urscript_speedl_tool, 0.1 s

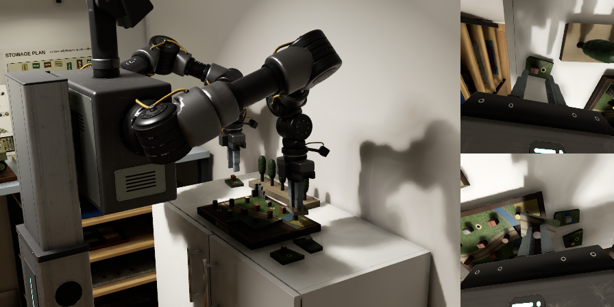R 162 593 1558, 2 100 -9, 51 -9 -86, 13. L -4 618 1982, 0 100 0, 37 0 -93, 36. Base. Camera 1481, -1 28 96, 100 3 0

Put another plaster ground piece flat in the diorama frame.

speedl(in_tool([-0.051, -0.058, 0.041, -0.10, -0.04, -1.22]), a=5) # right
rq_move(255) # right
speedl(in_tool([0.000, -0.016, 0.010, 0.00, 0.00, 0.00]), a=5) # left
rq_move(172) # left
set_base([0.000, 0.000, 0.00])
